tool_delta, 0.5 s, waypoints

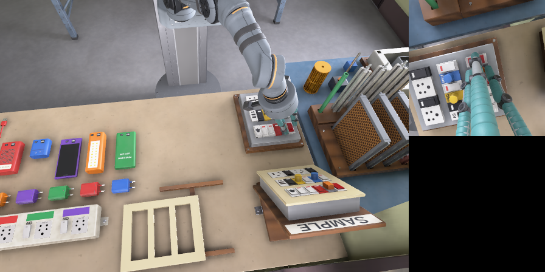R 279 704 443, 43 90 6, 56 -21 -80, 30. Base. Camera 773, 0 87 49, 100 -1 0

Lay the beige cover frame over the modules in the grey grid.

R501501500499500500515 B500500500
